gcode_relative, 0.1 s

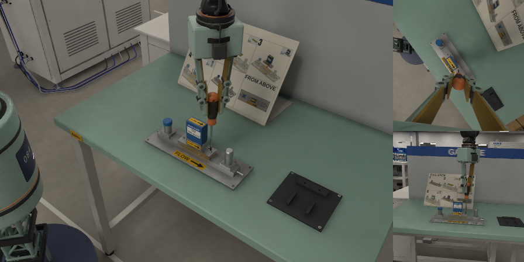R 695 -117 1101, 0 0 -100, 100 0 0, 30. Camera 499 -927 1692, 14 76 -63, 98 -18 0

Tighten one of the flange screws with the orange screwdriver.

G91 G1 X0.0 Y0.1 Z0.0 A0.0 B0.0 C0.0 S0.4
